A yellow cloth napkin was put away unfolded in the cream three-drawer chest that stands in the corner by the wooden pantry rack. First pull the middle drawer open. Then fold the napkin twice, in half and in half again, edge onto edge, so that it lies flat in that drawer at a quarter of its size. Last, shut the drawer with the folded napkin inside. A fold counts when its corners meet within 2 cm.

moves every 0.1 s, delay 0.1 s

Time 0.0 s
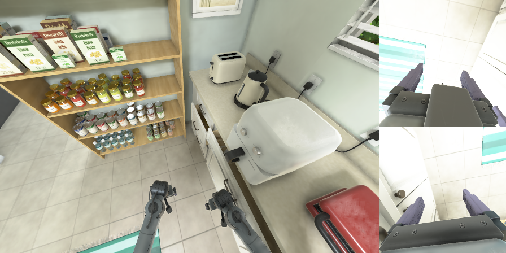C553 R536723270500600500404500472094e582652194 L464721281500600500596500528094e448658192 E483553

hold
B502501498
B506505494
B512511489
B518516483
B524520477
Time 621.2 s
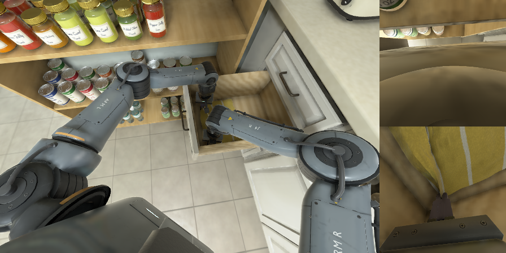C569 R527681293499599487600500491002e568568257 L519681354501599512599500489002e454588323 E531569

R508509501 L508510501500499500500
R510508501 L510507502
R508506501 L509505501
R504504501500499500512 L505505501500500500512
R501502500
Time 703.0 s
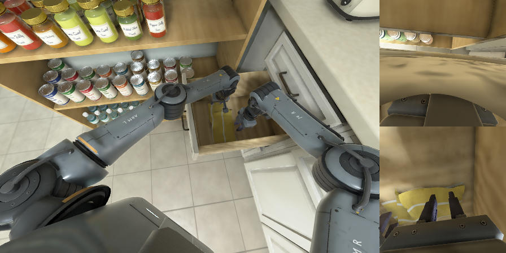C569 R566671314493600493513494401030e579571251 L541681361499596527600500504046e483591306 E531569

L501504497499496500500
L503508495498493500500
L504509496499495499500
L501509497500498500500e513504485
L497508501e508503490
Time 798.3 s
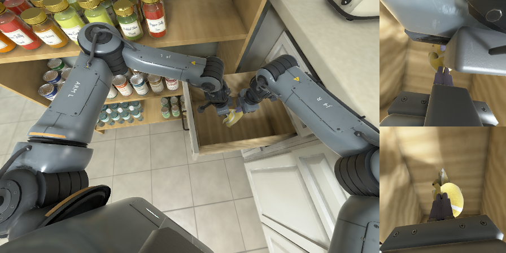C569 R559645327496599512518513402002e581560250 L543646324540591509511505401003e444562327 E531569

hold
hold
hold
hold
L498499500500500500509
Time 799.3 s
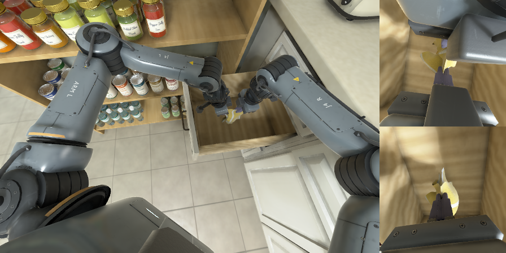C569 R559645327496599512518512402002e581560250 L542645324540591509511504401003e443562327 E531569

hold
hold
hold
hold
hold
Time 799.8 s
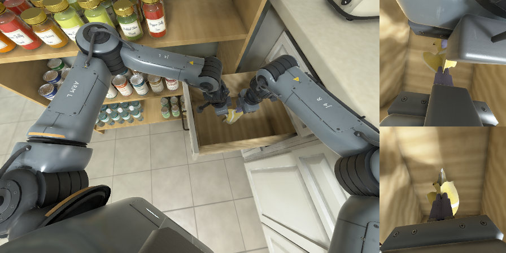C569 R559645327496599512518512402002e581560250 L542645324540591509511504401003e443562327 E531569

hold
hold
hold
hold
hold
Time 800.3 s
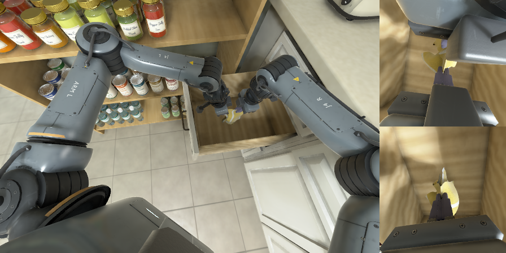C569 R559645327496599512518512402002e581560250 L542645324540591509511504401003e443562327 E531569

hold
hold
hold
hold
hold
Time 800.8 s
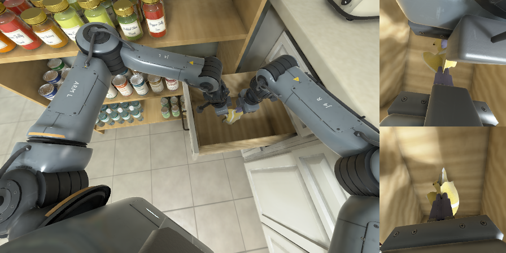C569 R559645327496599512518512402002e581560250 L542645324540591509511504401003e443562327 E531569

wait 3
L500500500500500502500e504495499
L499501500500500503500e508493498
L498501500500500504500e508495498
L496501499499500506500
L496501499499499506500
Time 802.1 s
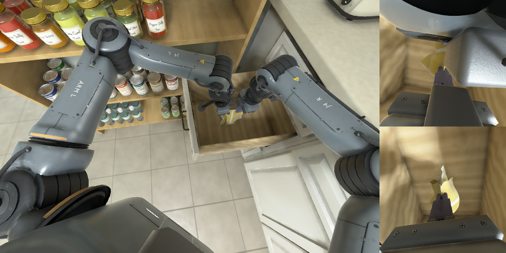C569 R559645327496599512518512402002e581560250 L540646324527596507511504401003e451559325 E531569

R501500500
hold
hold
hold
hold
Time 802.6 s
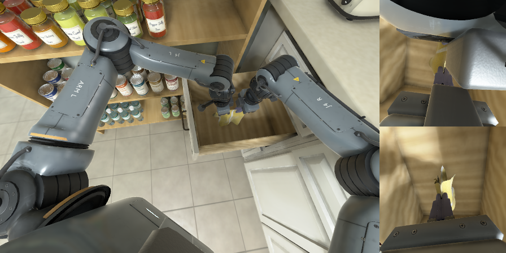C569 R559645327496599512518512402002e581560250 L540646324527596507511504401003e451559325 E531569

hold
hold
hold
hold
hold
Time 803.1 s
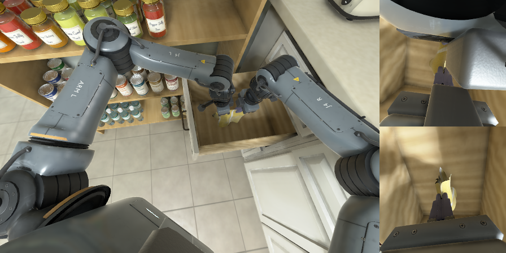C569 R559645327496599512518512402002e581560250 L540646324527596507511504401003e451559325 E531569

hold
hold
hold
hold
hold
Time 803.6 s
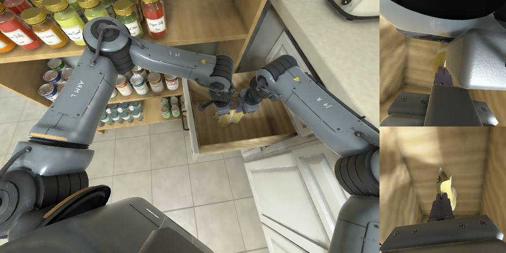C569 R559645327496599512518512402002e581560250 L540646324527596507511504401003e451559325 E531569

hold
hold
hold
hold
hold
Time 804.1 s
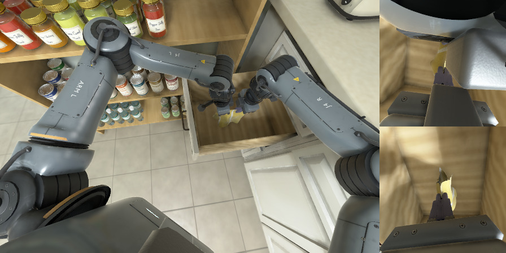C569 R559645327496599512518512402002e581560250 L540646324527596507511504401003e451559325 E531569

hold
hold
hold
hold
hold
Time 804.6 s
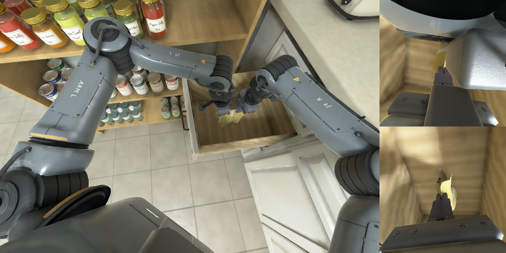C569 R559645327496599512518512402002e581560250 L540646324527596507511504401003e451559325 E531569

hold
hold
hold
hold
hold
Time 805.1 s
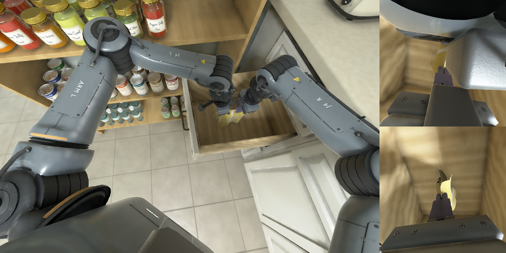C569 R559645327496599512518512402002e581560250 L540646324527596507511504401003e451559325 E531569

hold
L499500500500500500508
hold
hold
hold
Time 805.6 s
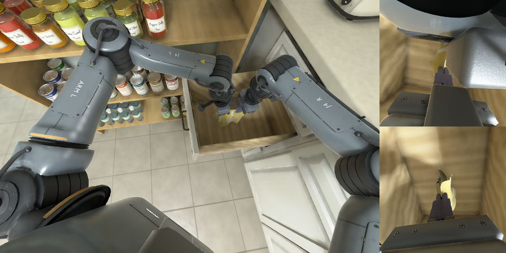C569 R559645327496599512518512402002e581560250 L540646324527596507511504401002e451559325 E531569

hold
hold
hold
hold
hold
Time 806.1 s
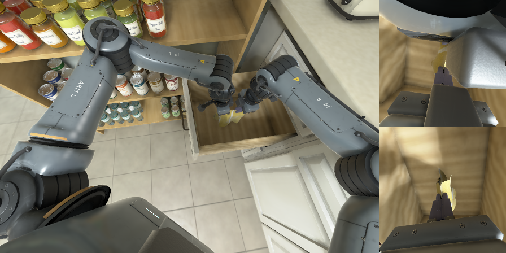C569 R559645327496599512518512402002e581560250 L540646324527596507511504401002e451559325 E531569

hold
hold
hold
hold
hold
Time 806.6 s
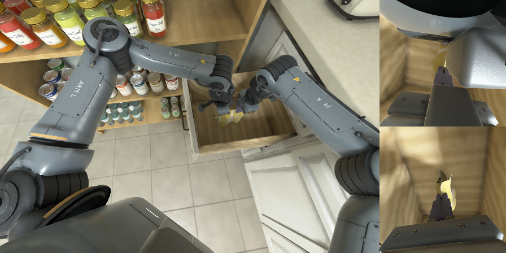C569 R559645327496599512518512402002e581560250 L540646324527596507511504401002e451559325 E531569

hold
hold
R501500502 L499500502501500501500
R500501504501500500500 L499501504
R500502507502500500500 L498502507502500501500
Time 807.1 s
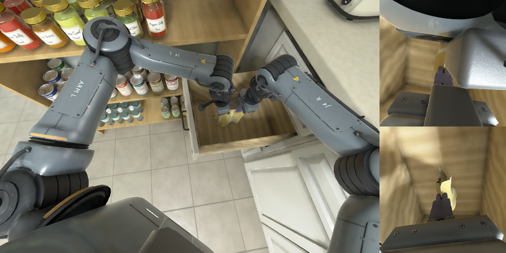C569 R559645328496599512518513402002e580560250 L540646325526596508511505401002e451559325 E531569

R499503510503500501500 L497502509504500502500
R498504513504500501500 L497503513506500502500
R497504515505500501500 L497504516506500502500
R497504517505500501500 L496504517507500503500
R497504518505500501500 L496503517507499503500
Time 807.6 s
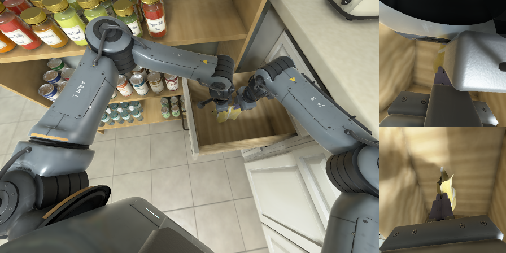C569 R557648336493598520518521404002e578563251 L538648333522596519510517402002e453558324 E531569

R497504518505500502500 L496503518507499503500
R497504516505499502500 L496503517507500503500
R497504514504500501500 L497503514506500502500
R498503511504500501500 L497502511504500501500
R498502508 L497502508503500501500
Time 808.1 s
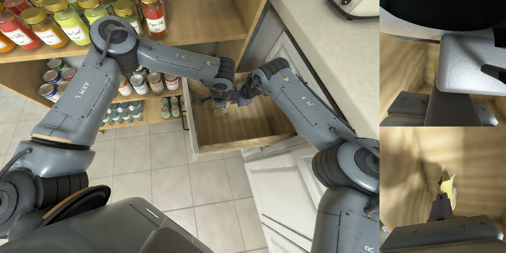C569 R556650343490596527518529406002e576566253 L537650341519594529510528404002e455558324 E531569

R499501505502500500500 L499501505502500501500
hold
hold
hold
hold
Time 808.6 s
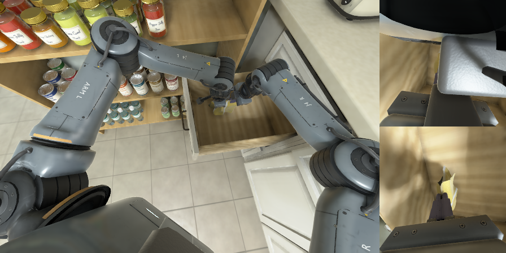C569 R556650344490595528518530406002e575566253 L537650342518594530510529405002e455558324 E531569

hold
hold
hold
hold
hold
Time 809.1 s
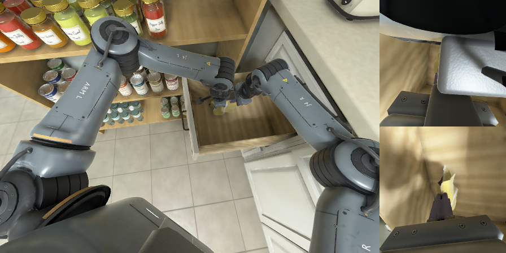C569 R556650344490595528518530406002e575566253 L537650342518594530510529405002e455558324 E531569

hold
hold
hold
hold
hold
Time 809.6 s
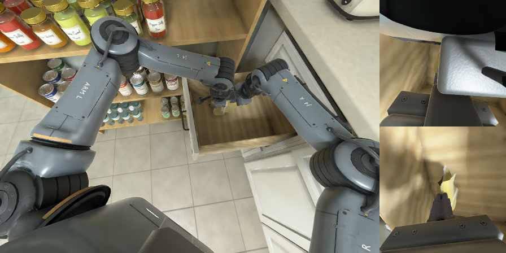C569 R556650344490595528518530406002e575566253 L537650342518594530510529405002e455558324 E531569

hold
hold
hold
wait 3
R497502523505500501500 L496502523505500501500e500499500
R495507539508500501500 L494507539509500501500e501501500
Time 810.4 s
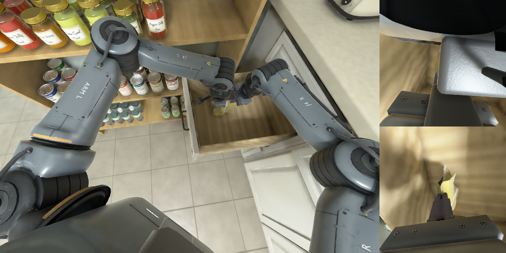C569 R556650346490595529518531406002e572567255 L537650343518593531510530405002e455558324 E531569

R497518514502500500500 L497518514504500500500e505509500
R503530478493500499500 L502530477497500500500
R509535457488500498500 L507536456492500499500
R509534455486500497500 L507534455489500498500
R505527466487500498500 L504526467490500499500
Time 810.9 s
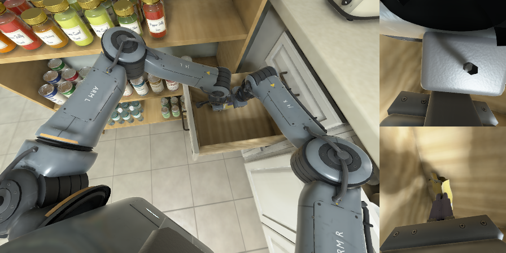C569 R557665339492598519518521404002e571574256 L537665336519594527510525404003e458567324 E531569

R502520475489501499500 L501519476491500499500
R503513482493501499500 L502513483493500499500
R503508488496500499500 L502509488496500500500
R502504494 L501504494
Re499496501
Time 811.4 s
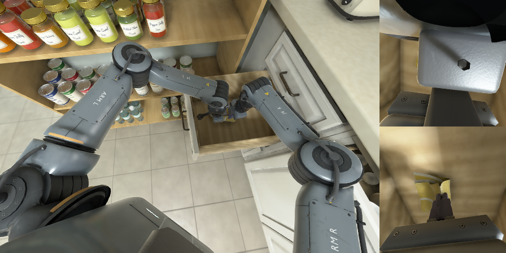C569 R558672330493599508518509402002e571577255 L539672327520596517510515402003e459572323 E531569

hold
hold
hold
R501501499 L500501498
R501502497499500499500 L500502497
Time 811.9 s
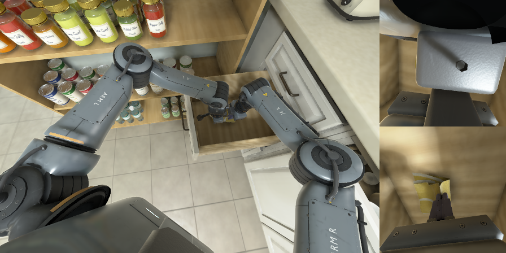C569 R558672330493599508518509402002e571576255 L538672327520596517510515402003e459572323 E531569

R501504495498500499500 L500505495499500500500
R501506493498500499500 L500507493
R502508491497500500500 L501508491499500500500e502503499
R502509490497500500500 L501508490498500500500e505503498
R502508490497500499500 L501508490e502503499
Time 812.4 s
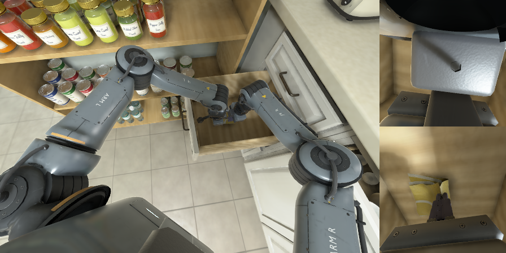C569 R558676326493600504518505402002e571578255 L539676324520597515511513401003e460574323 E531569

R502507490497500499500 L501508491499500500500
R502507490497500499500 L501507490498500500500
R502506489497500499500 L501505489498500500500
R502505489497500500500 L501505489498500500500
R503505488497500500500 L501505489498500500500
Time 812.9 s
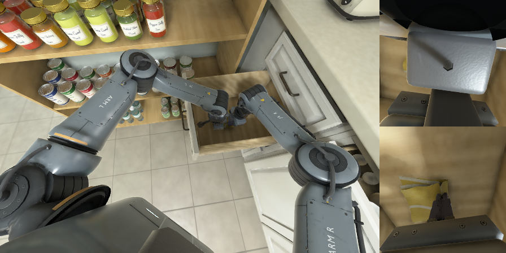C569 R559679320494600499518500402002e573579254 L540679318521597512511510401003e461577322 E531569

R502505489497500499500 L501505489498500500500
R502504490497500499500 L501505490498500500500
R501503493 L500503493
R501502495498500499500 L500502496
L500501498
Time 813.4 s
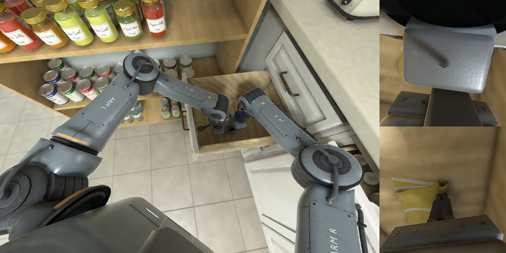C569 R560681316495600495518496402002e574580254 L540681313521597509511507401003e462579321 E531569

hold
R501500499500500500500
R501500499
hold
hold
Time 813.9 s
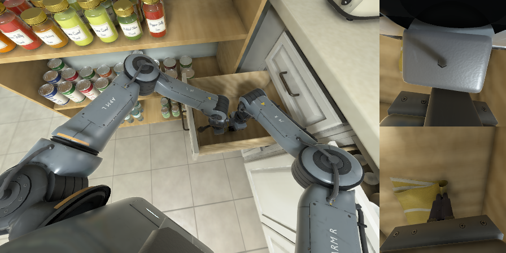C569 R560681315495600494518495402002e574580253 L540681313521597509511507401003e462579321 E531569

R502500500 L501501500499500500500
R505500500 L504501500
R510500500498500500500 L509500499499500500500
R513500499 L512500499499500500500
R514500499498500499500 L513500500499500500500
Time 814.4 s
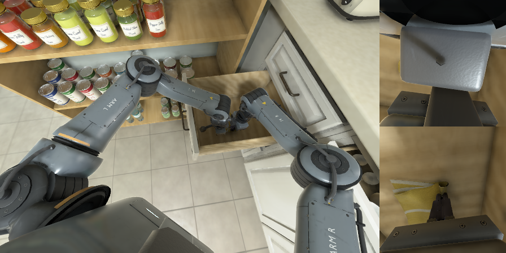C569 R563681315495600493519494402002e574580254 L544682313521597507511505401003e464580320 E531569

R514500499 L513500499498500500500
R510500500499500499500 L509500499
R506500500 L505500500
R503500500499500500500 L502501501
hold
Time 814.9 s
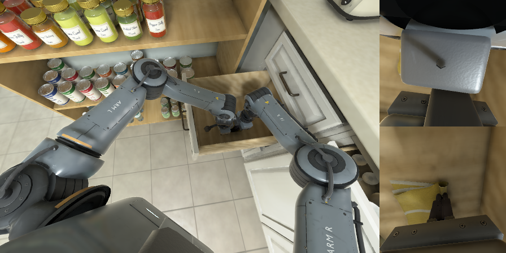C569 R568681315495599491518492402002e573581254 L549682313522597506511503401003e468581318 E531569

L499500500
hold
L500500500500500500519
hold
hold
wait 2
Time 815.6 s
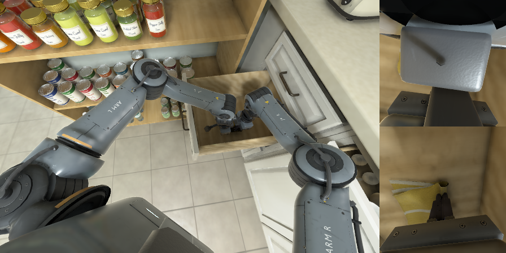C569 R568681315495599491518492402002e572581254 L548682313522597506511503401018e468581319 E531569

L500500500
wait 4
L500499500
L500497500499500501500
L499493500e503492500
L498487500499500502500
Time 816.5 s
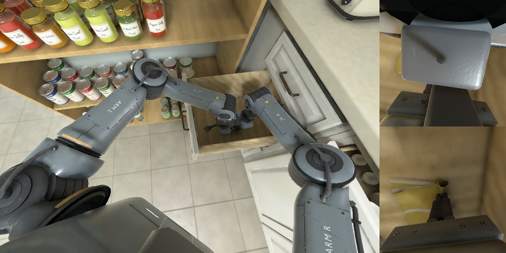C569 R568681315495599491518492402002e572581254 L548680313521598505511503401022e468579319 E531569

L497483501498500504500
L497482504498500504500
L496485508498501504500
L494490515498502504500
L492495522498503504500
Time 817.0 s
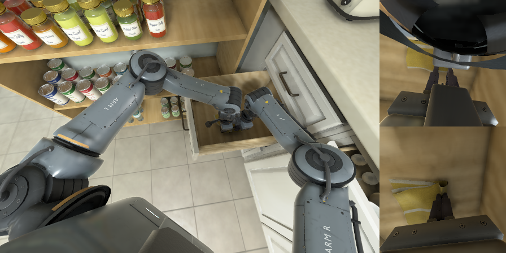C569 R568682315495599491518492402002e572581254 L546672315514599502509500400022e469574319 E531569

L491499528498504503500
L491501531498504503500
L490502532498504503500
L491502531498504502500
L491501529498504502500
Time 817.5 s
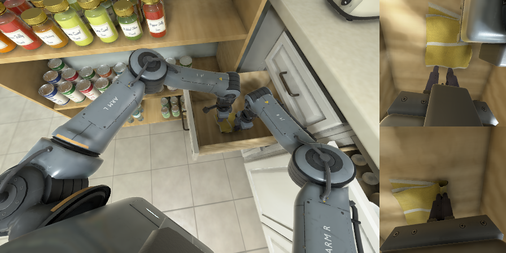C569 R568682315495599491518492402002e572581254 L541672332509600496502496400022e469573318 E531569

L491501527499504503500
L494501520499503502500
L497501512
L498501506
L499500502
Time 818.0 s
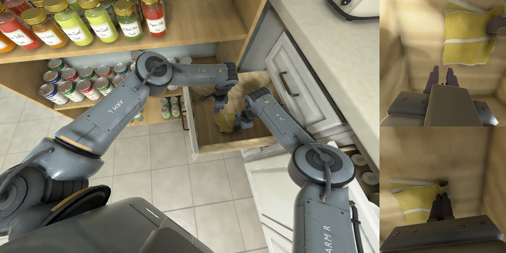C569 R568682315495599491518492402002e572581254 L538673343505600494497494400022e473574317 E531569

hold
hold
L499502499500499501478
L498504497500498502500
L498507495501497503500
L498509494501495503500
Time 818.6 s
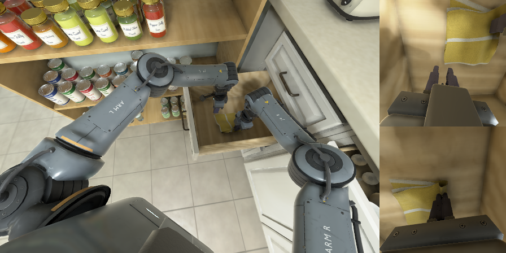C569 R568682315495599491518492402002e572581254 L537674342503600494500494400022e474575316 E531569

L498509493501494503500
L498509493501494503500
L498509494501495503500
L498510495501496503500
L499511496
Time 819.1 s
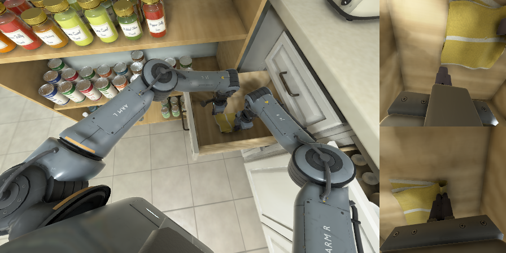C569 R568682315495599491518492402002e572581254 L536679339498600496510496401000e476579314 E531569

L500512497
L500511498e504504498
L501510499
L501508500
L501507501
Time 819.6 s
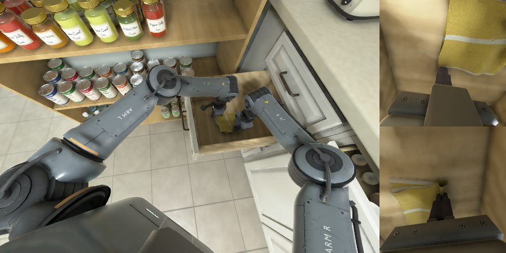C569 R568681315495599491518492402002e572581254 L536685337497600496511497401000e478582312 E531569

L501503503
L502503504
L503503504
L503503503
L502503503
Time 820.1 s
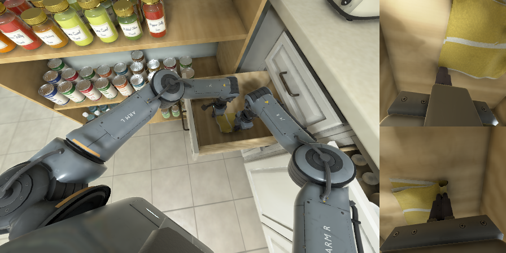C569 R568681315495599491518492402002e572581254 L538686339497600496511497401000e481583310 E531569

L502503503
L502503502
L501503501
L500503501
hold
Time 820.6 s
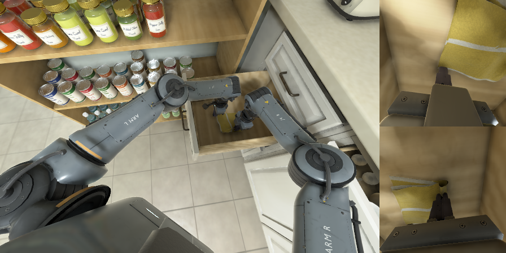C569 R568681315495599491518492402002e572581254 L539686341498600497511497401000e483584308 E531569

hold
L499503499
hold
R499501497499500500500 L499503497
R498501495498500500500 L498503495
R497501492497500501500 L496503491499500500500
R496501489496500502500 L494503488498500500500
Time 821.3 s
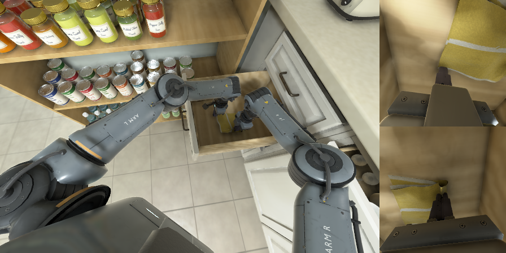C569 R567682314495599489518490402002e572581254 L539686340498600497511497401000e481583310 E531569

R495502486496501502500 L493503486
R494502486496501502500 L493503485
R495502486496500502500 L494503485498500500500
R495501488496500502500 L494502487
R496501491496500501500 L495502490
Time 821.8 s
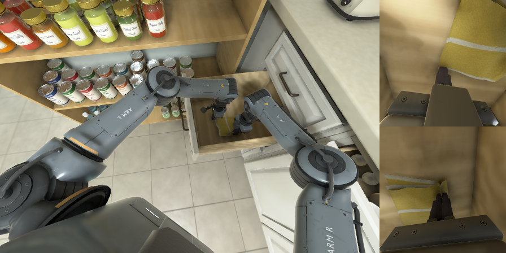C569 R565682307491598483518484403002e574581253 L536686334499600495511495401000e475582314 E531569

R497501494498500501521 L497502493
L498502496
R500500498499500500500
hold
hold
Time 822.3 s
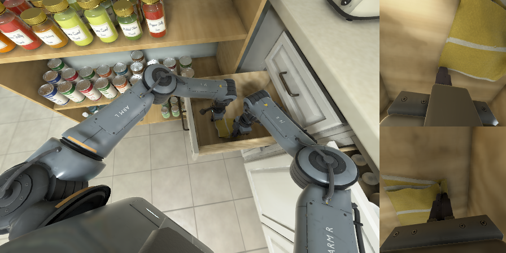C569 R564682305490597480518482403014e573582253 L535686332498600494511495401000e474582315 E531569

hold
hold
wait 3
R500500499
R500497499
R500493499501500500500
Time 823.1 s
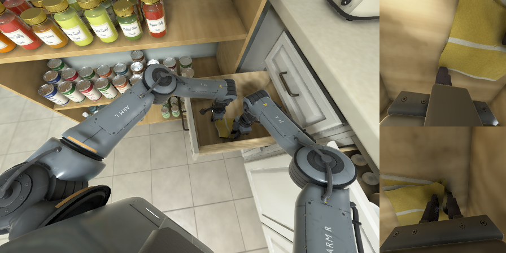C569 R564681305490597480518482403023e574581253 L535686332498600494511495401000e474582315 E531569

R501487498502500499500
R501482498502499499500
R501480500502499499500e510480496
R501482502503500500500e509478496
R502488510505500500500e506487497
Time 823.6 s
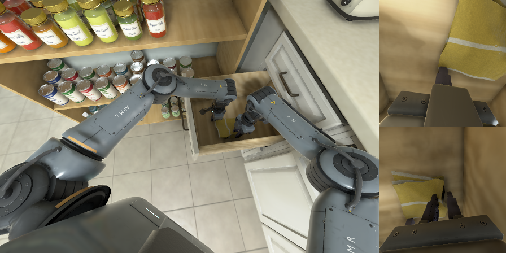C569 R564674306492598484519486403023e580574250 L535687331498600494511494401000e475582314 E531569

R503495519507500501500
R502500527508500502500
R503503533510501501500
R503506534511501501500
R503506531510500502500
